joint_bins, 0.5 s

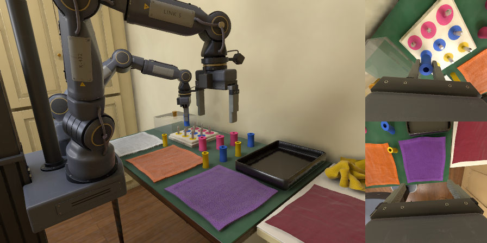R joints -17 0 -44 96 -18 75 -23, 340 -438 259, 0 0 -100, 0 -100 0, 110. L joints -15 62 1 52 -21 72 -21, 624 64 105, 0 0 -100, -70 -71 0, 31. Torso joints 494. Base. Camera -96 -868 412, 57 77 -27, 79 -61 -7

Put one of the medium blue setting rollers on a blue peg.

128 128 128 128 128 128 128 255 129 131 128 130 128 123 128 64 128 128 128 128
